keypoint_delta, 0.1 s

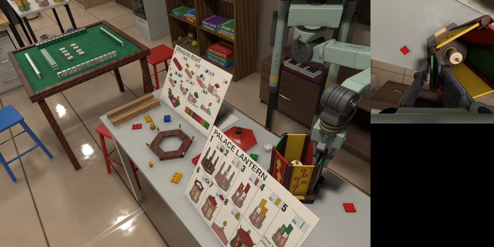R 359 730 610, 1 100 0, -79 1 62, 16. Base. Camera 891, -7 65 76, 99 11 0

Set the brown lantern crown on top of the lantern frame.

R500490500500500500500500500 B500500500
